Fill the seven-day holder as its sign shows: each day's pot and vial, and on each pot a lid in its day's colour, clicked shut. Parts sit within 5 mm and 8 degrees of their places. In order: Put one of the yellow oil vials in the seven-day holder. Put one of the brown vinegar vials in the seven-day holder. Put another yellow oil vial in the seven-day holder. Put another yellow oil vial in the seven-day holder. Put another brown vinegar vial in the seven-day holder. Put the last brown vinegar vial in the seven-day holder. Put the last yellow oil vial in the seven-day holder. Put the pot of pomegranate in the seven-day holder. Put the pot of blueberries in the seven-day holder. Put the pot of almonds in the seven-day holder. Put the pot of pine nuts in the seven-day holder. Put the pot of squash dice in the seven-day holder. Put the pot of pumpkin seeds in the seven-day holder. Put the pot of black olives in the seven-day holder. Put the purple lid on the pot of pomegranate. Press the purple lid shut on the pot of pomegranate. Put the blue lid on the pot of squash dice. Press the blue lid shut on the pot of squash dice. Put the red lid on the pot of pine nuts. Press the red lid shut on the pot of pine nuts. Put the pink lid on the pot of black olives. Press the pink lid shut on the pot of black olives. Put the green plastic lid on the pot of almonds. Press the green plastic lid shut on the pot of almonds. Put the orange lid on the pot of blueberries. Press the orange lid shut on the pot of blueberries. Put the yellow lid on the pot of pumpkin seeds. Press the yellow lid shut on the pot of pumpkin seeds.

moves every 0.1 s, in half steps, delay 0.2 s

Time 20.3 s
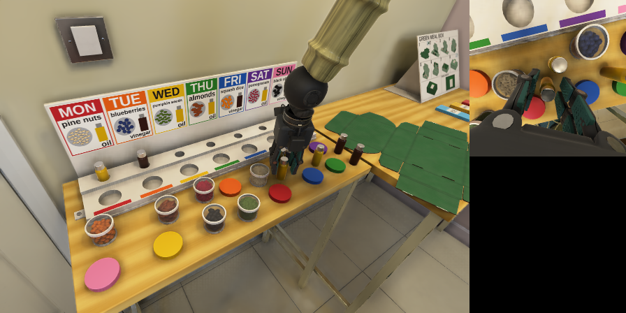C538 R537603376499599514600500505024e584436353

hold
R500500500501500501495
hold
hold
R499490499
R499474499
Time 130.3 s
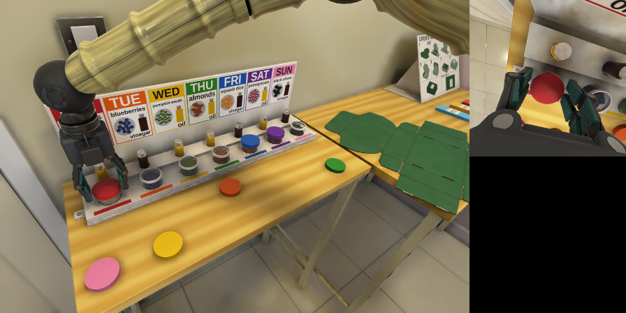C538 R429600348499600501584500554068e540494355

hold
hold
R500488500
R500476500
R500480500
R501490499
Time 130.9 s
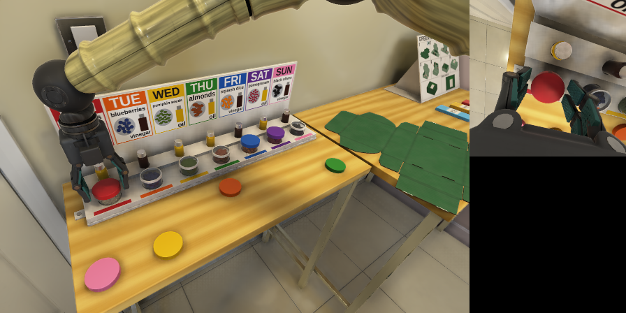C538 R429599348499600501584500554068e540494355

hold
R500500500500500500460
R500500500500500500460
R500500500500500500460
R500500500500500500465
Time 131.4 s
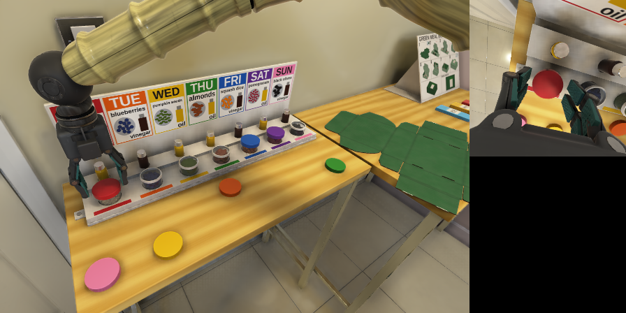C538 R429596348499600501584500554068e541492355

hold
hold
R501502499
R501510499
R500518500
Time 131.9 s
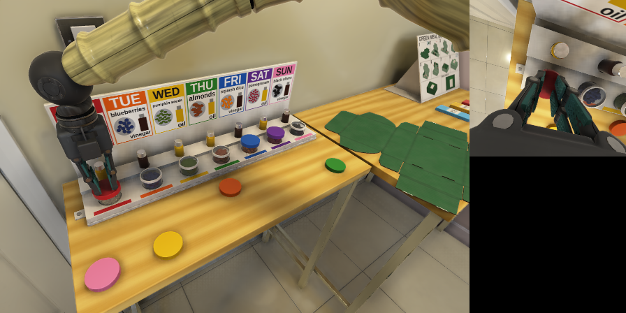C538 R429597348499600501584500554022e540492355

R500526500
R500532500
R500534500
R500528500
R500514500
R500508500
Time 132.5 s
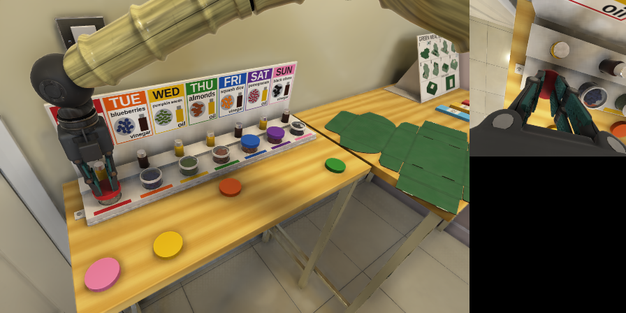C538 R429597348499600501584500553022e540493354

hold
hold
R499496499
R501486496e503492503
R506476481e504484501
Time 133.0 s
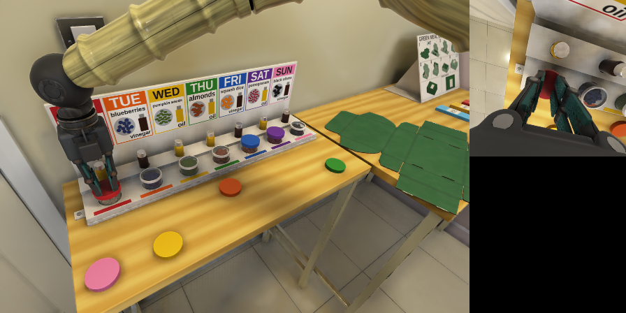C538 R429597348499600501584500554022e540492354

R512474463500500500540
R519486437500500500540
R524504417500500500540
R527516406501500499530e494474471
R529518402
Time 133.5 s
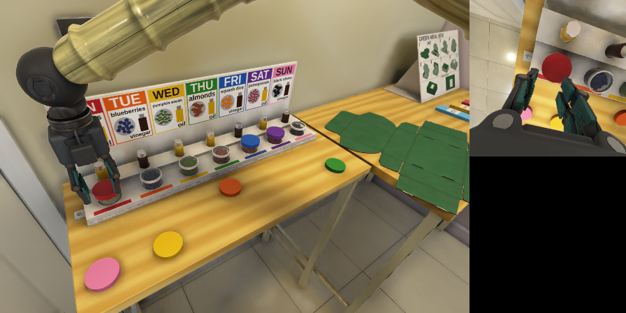C538 R433594335499600501584500554066e541484351

R529520405499500499500
R528520409
R524522419e490490469
R521524435e489500477
R513524461
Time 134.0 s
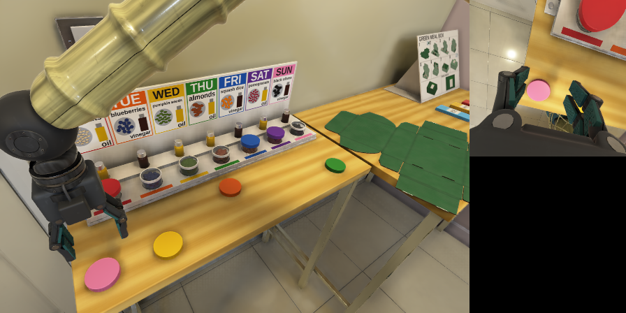C538 R440599312500600501584500554075e539479342

R506520481
R502512491
hold
hold
hold
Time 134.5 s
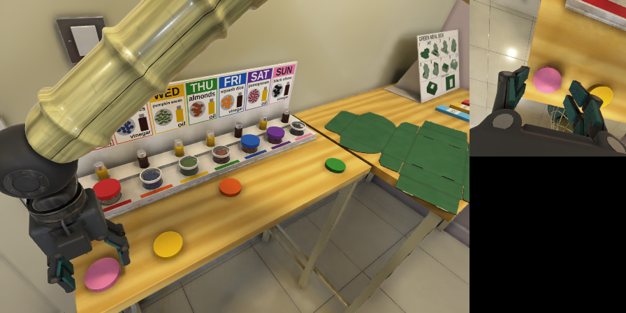C538 R443604304500600501584500554075e537480338

hold
R499510501
R499520501
R499528501
R499532501
R500526500
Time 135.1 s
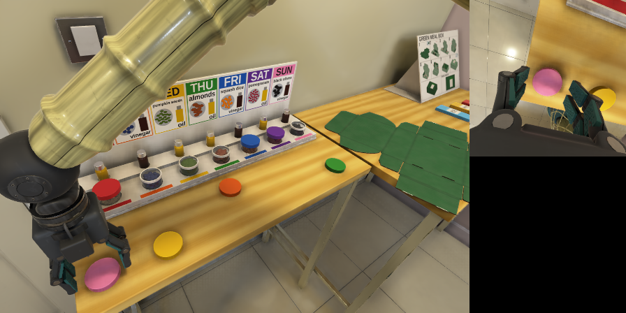C538 R443607304500600501584500554075e537481338

R500514500500500500480
R500506500
hold
hold
hold
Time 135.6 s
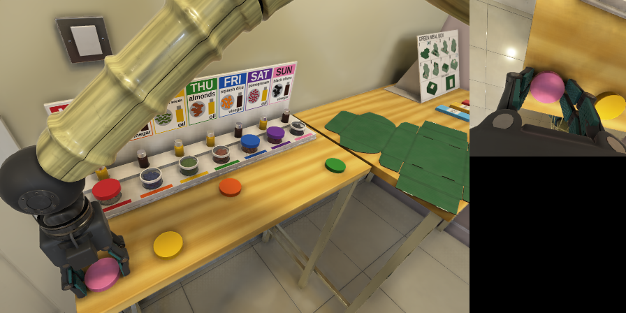C538 R442612304500600501584500554058e535485337

hold
R500502500500500500496
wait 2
R503490503e508494510
R509480508
R525472526
R543472544501500501500
R560478562e546456547
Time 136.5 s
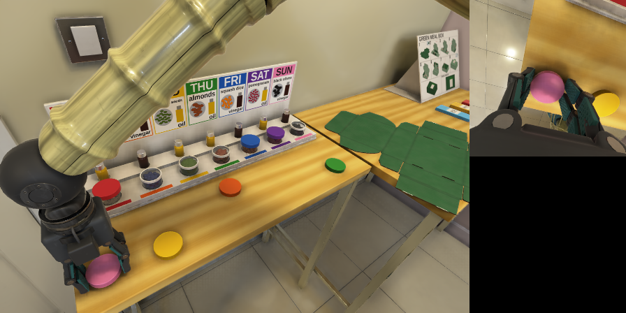C538 R444609306500600501584500554058e536483339

R569484573501500501500e554458557
R574488577e555458552
R572488575503500500500e555460547
R573488574e556462545
R573488574503500500500e558464544
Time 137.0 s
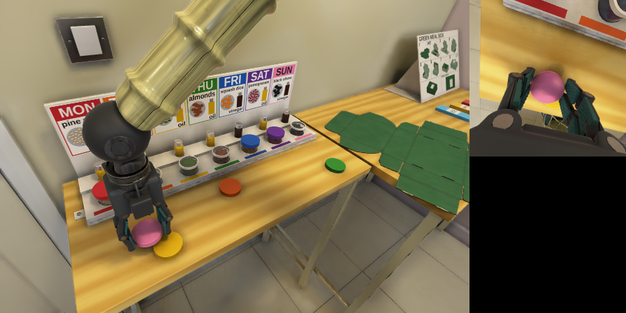C538 R463604326498600503584501554058e552469353

R572488575504500501500e560464541
R574490577504500501500e562468539
R572488575e563470538
R572488575503500500500e563472538
R572488575504500501500e566472535
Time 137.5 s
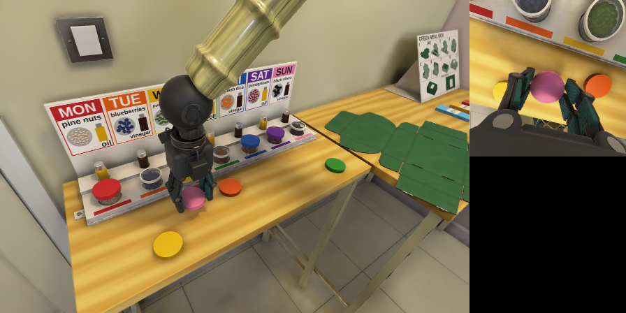C538 R482601346496600505584500554058e566461363

R575490575504500501500e567474533
R573488574504500501500e568476532
R572488575504500501500e568480532
R572488575e570482530
R572490575503500500500e571484529
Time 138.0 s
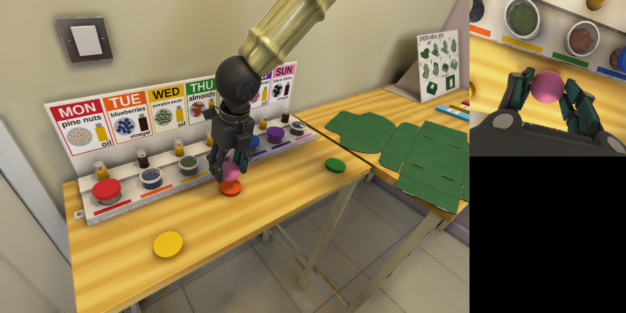C538 R502598367494599508584500554058e584453373

R572488575504500501500e574486529
R573488574504500501500e576488526
R573488574504500501500e578490524
R572490575e578494524
R572488575504502501500e579496523
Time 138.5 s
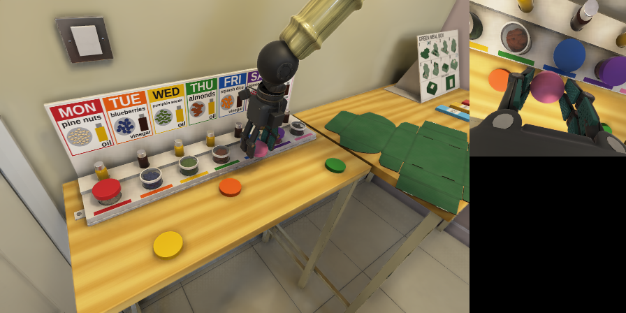C538 R522595388493599511584500554058e605449382

R572488575e582498522
R572488575504500501500e582502520
R572488575e583504518
R573492574503500500500e583508518
R571494574504500501500e577510516
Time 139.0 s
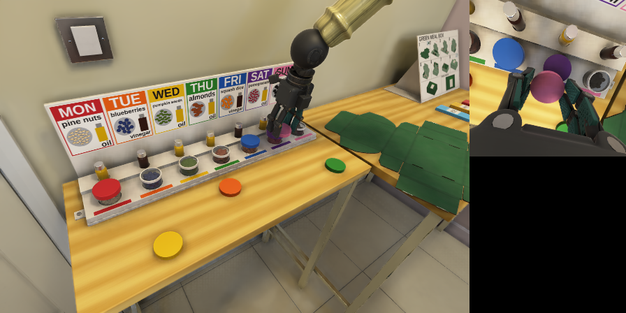C538 R542592409491599514584500554058e628449389

R564504566e563514514
R552512552503500500500e546516512
R532518534e520514510
R514520515e502510507
R503512505
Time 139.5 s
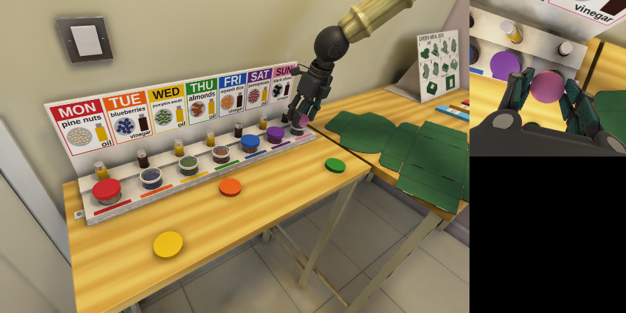C538 R559593427490598515584500554058e648453394

R500504500
hold
hold
R500508500501500501500
R500516500
